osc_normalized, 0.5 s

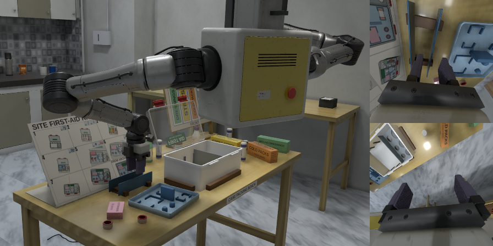R 333 -389 438, 0 0 -100, 0 -100 0, 94. L 353 227 87, 0 0 -100, -95 -32 0, 36. Base. Camera -869 836 588, 81 -54 -23, -55 -83 3

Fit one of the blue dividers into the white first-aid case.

[0.000, 0.000, 0.000, 0.000, 0.000, 0.000, -1.00, -0.001, 0.001, -0.055, -0.004, -0.001, -0.002, 0.63, 0.000, 0.000, 0.000]
